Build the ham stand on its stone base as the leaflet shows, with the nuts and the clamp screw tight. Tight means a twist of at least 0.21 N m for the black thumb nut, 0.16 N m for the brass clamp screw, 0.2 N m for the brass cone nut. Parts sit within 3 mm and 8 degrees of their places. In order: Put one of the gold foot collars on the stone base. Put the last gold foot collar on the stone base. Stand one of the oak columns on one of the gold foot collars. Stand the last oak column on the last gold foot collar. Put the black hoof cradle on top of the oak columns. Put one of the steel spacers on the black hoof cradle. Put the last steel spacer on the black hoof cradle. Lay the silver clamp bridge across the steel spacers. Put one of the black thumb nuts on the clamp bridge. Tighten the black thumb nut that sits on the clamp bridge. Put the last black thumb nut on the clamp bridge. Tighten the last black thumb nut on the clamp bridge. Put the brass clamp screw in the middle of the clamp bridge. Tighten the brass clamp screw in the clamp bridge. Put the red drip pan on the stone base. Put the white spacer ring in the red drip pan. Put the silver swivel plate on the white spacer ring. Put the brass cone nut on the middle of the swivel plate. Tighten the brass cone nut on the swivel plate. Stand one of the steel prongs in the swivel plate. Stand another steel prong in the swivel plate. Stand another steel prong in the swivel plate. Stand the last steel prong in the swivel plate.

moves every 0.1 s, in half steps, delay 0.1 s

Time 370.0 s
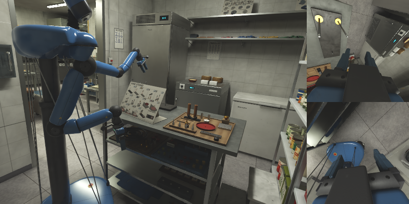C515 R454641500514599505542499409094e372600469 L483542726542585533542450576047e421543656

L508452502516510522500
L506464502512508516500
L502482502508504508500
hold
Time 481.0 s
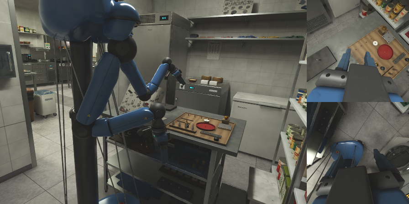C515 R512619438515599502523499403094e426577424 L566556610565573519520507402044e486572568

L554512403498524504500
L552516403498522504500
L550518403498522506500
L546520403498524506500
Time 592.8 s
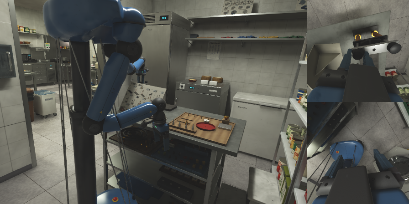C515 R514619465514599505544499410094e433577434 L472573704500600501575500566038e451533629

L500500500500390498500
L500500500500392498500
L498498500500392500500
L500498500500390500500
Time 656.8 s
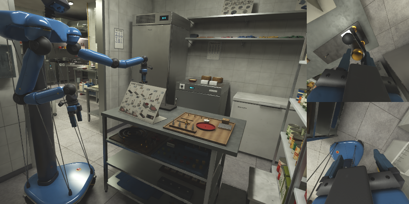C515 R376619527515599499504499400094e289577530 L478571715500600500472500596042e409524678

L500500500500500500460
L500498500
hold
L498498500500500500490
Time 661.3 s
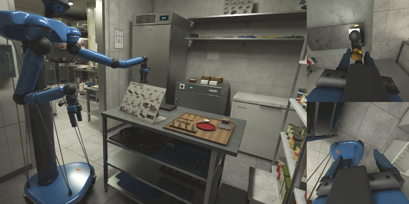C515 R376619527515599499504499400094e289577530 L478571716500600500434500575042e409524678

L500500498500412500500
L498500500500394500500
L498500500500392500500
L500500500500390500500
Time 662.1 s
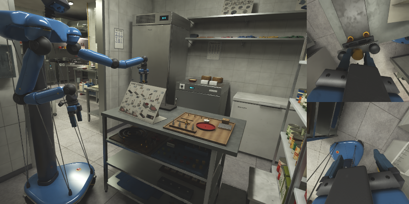C515 R376619527515599499504499400094e289577530 L478571715500600500420500440042e409525678

L498500500500392502500
L498498500500390502500
L500498498500390500500
L500500500500390500500
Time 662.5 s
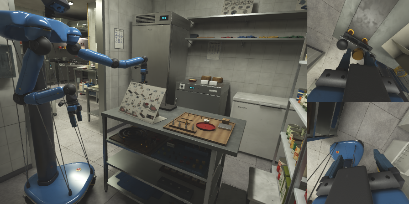C515 R376619527515599499504499400094e289577530 L478571715500600500491500400042e409524678

L500500500500392500500
L500498500500390500500
L500500500500390500500
L500500500500392500500
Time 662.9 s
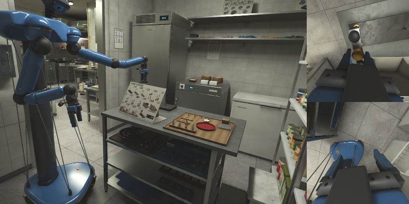C515 R376619527515599499504499400094e289577530 L478571715500600500567500426042e409525678

L500498500500390500500
L500498500498390500500
L500500500498390500500
L498500500500392500500
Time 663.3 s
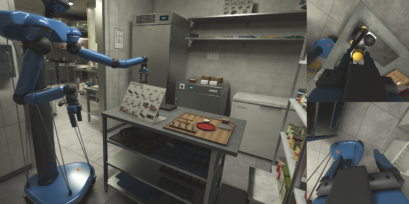C515 R376619527515599499504499400094e289577530 L478571715500600499600500501042e409524678

L498498500500392500500
L500500498500390500500
L500500500500390500500
L500500500500392500500
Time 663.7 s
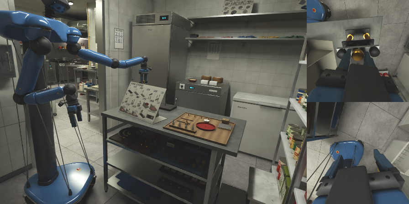C515 R376619527515599499504499400094e289577530 L478571715500600499567500575042e409525678

L500498500500392500500
L500500500500390500500
L500500500500398500500
L500500500500438500500
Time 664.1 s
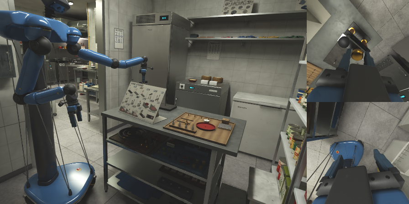C515 R376619527515599499504499400094e289577530 L478571715500600500490500600042e409525678

L500498498500478500500
hold
L498500500
hold
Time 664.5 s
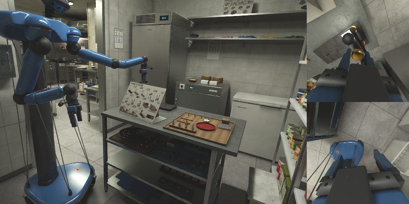C515 R376619527515599499504499400094e289577530 L478571715500600500472500596042e409525678

L500500500500500500460
L500500500500500500460
L500498500500500500460
hold
L500498502500500500465
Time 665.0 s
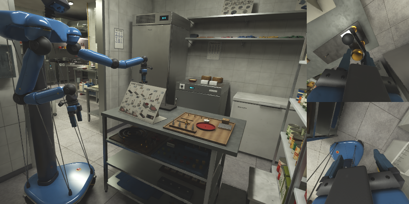C515 R376619527515599499503499400094e289577530 L478571715500600500472500596035e408525678

hold
L500498500500508500500
L500500500500546500500
L500500500500588500500
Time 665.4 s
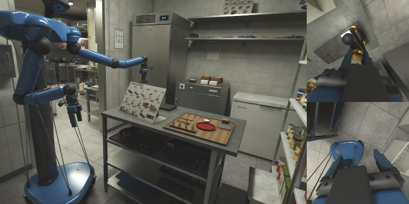C515 R376619527515599499503499400094e289577530 L478571715500600500474500597035e409525678

L500500500500606500500
L500500500500610500500
L498500500500610500500
L498500500500608500500
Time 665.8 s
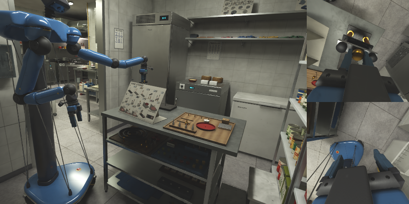C515 R376619527515599499504499400094e289577530 L478571715500600499547500589035e409524678

L498500500500608500500
L498500500500610498500
L498500500500610498500
L498500500500610498500
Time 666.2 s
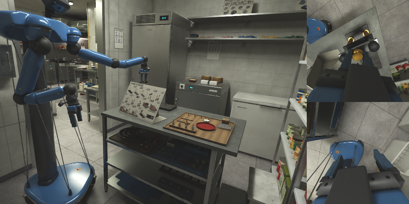C515 R376619527515599499503499400094e289577530 L478571715500600499597500525035e409524678

L498500500500610498500
L498500500500610498500
L498500500500610498500
L498500500500610498500
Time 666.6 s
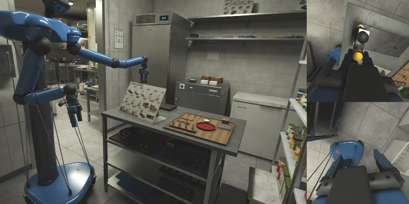C515 R376619527515599499503499400094e289577530 L478571715500600500583500445035e409524678

L498500500500610498500
L498500500500610500500
L496500500500610500500
L496500500500610500500
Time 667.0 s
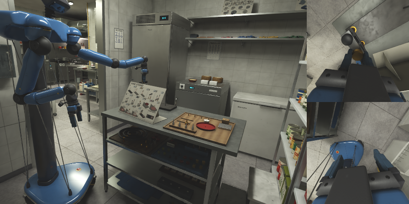C515 R376619527515599499503499400094e289577530 L478571715500600500515500401035e409524678

L496500500500608500500
L496500500500608500500
L496500502500610500500
L496500502500610500500
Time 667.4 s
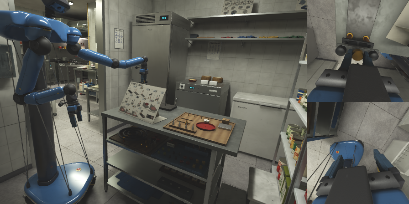C515 R376619527515599499503499400094e289577530 L478571715500600500437500422035e409525678

L498500502500610500500
L498500502500610500500
L498500502500608498500
L498500502500610498500
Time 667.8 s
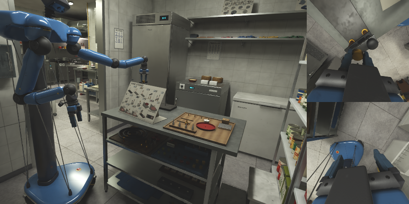C515 R376619527515599500504499400094e289577530 L478571715500600500400500495035e409524678

L498500502500610498500
L498500502500602498500
L498500502500562498500
L498500502500522498500
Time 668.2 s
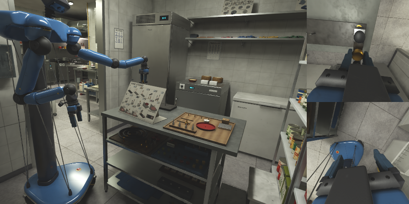C515 R376619527515599499504499400094e289577530 L478571715500600500427500569035e409524678

hold
hold
L500500502500498500510
L500500502500498500507
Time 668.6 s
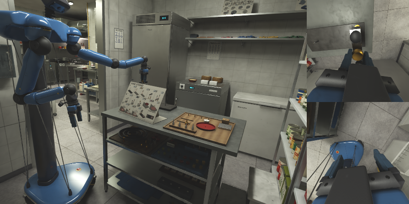C515 R376619527515599499504499400094e289577530 L478571715500600500435500576035e409525678

hold
hold
L500498500500492500500
L500498498500454500500
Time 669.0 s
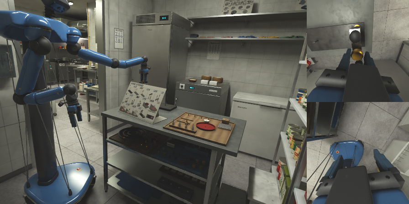C515 R376619527515599499504499400094e289577530 L478572716500600500434500575042e409524678

L500498498500414500500
L498500498500396500500
L498500500500392500500
L500500500500390500500
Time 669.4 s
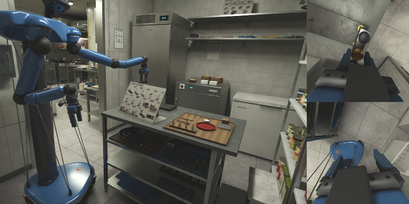C515 R376619527515599499504499400094e289577530 L478571715500600500405500530042e409525678

L500500500500390500500
L500500500500390500500
L500498500498390500500
L500498500498392500500
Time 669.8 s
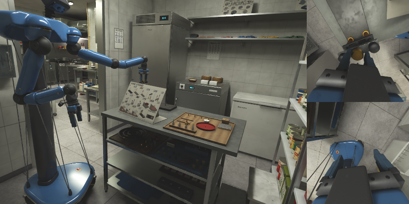C515 R376619527515599499504499400094e289577530 L478572715500600500414500449042e409525677

L500500500500392500500
L500500500500392500500
L500498500500392500500
L498498500500390502500
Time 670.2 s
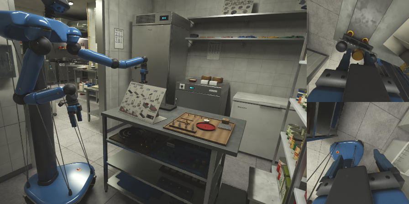C515 R376619527515599499504499400094e289577530 L478572715501600500479500402042e408525678

L498500500498390502500
L500500500498392500500
L500498500500392500500
L500498500500392500500
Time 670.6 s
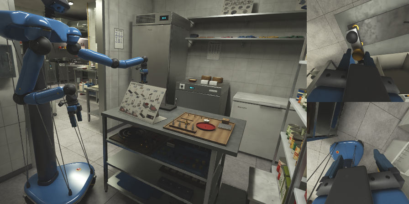C515 R376619527515599499504499400094e289577530 L478572715500600499558499419042e409524678

L500500498500390500500
L500500500500390500500
L500500500500390500500
L500500500500392500500
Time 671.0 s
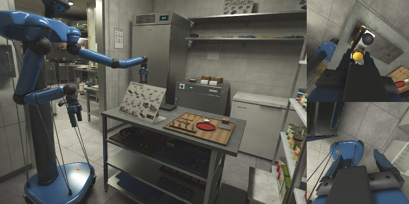C515 R376619527515599499504499400094e289577530 L478571715500600500599500489042e409525678

L498500500500392500500
L498498500500392500500
L500498500500392500500
L500500500498390500500
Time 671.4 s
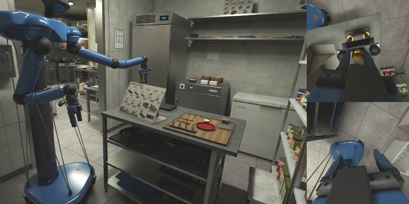C515 R376619527515599499504499400094e289577530 L478571715500600500576500566042e408525678

L500500500498398500500
L500500500500436500500
hold
hold
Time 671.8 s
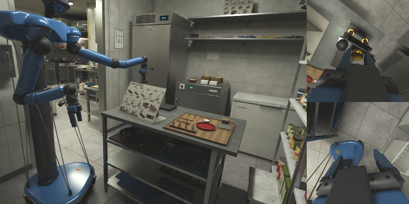C515 R376619527515599499504499400094e289577530 L478572715500600499517501599042e408525678

L500498500500500500500
hold
L500498500500500500460
L500500500500500500460
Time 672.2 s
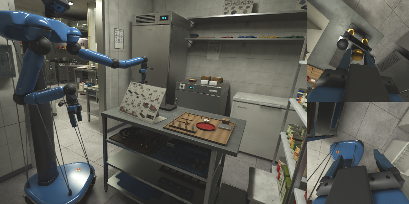C515 R376619527515599499504499400094e289577530 L478571715500600499515501599042e409525678

L500500500500500500460
hold
hold
L500498500500500500490
L500498500500508500490
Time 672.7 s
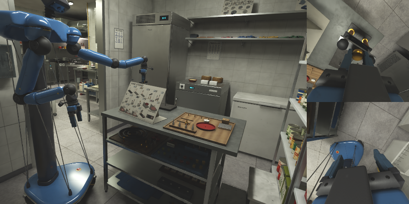C515 R376619527515599499503499400094e289577530 L478572715500600499515501599035e409524678

L498498500500544500490
L498498500502582500500
L498498500500600500500
L500498500500604500500
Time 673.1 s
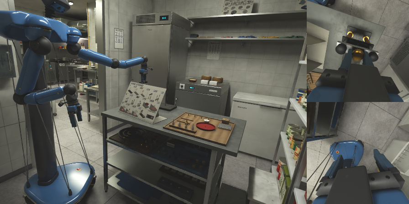C515 R376619527515599499503499400094e289577530 L478572715500600499554501584035e409525678

L498498500500604498500
L498498500500604498500
L498498500500604500500
L498498500502604500500
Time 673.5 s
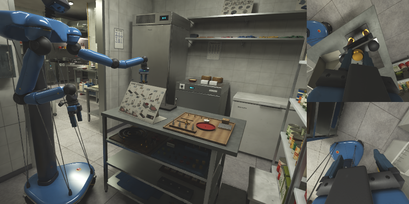C515 R376619527515599499504499400094e289577530 L478572715500600499598500521035e409525678

L498498498500606498500
L498500498500606500500
L498500498500608500500
L498500500500600500500
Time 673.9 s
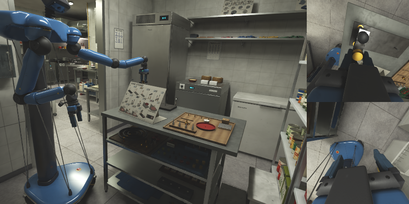C515 R376619527515599499503499400094e289577530 L478572715500600500585500447036e409524678

L498500500500562500500
L498500500500524500500
hold
hold
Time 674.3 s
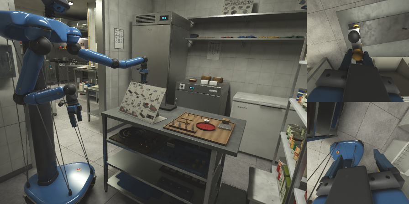C515 R376619527515599499504499400094e289577530 L478572715500600499560499420035e409525678

L498500502500502500510
L498500502500502500507
hold
hold
hold
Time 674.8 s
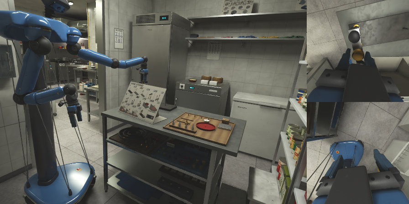C515 R376619527515599499504499400094e289577530 L478572715500600499559499419045e408525678

L500498498
hold
hold
hold
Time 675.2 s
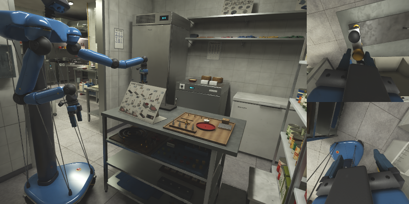C515 R376619527515599499504499400094e289577530 L478572715500600499559499419042e408525678

hold
hold
L500476500
L502452496500498500500
L508444478502490498500
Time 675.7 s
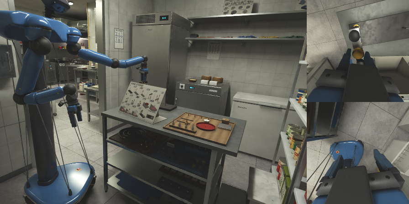C515 R376619527515599499504499400094e289577530 L478568715500600499559499419042e409524678

L515458456502480498500
L519492438500472498500
L521526430500468498500
L519546430500468498500
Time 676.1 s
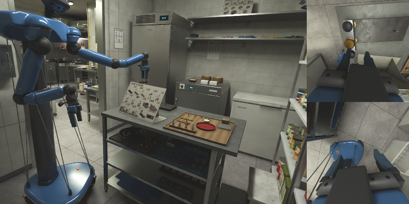C515 R376619527515599499503499400094e289577530 L481563705502600501572499430042e411525673

L515550436500470498500
L511542446500474498500
L507532460500482498500
L502516480498490498500
